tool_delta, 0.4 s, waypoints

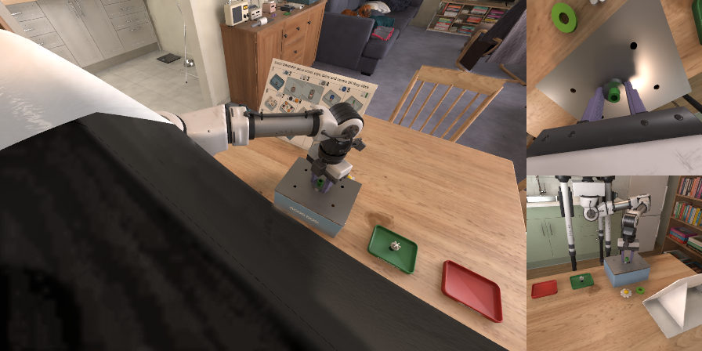R 172 480 357, 0 100 0, 56 0 -83, 37. Base. Camera 589, 0 78 63, 100 0 0

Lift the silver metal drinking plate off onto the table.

R500499448500500500463 B500500500
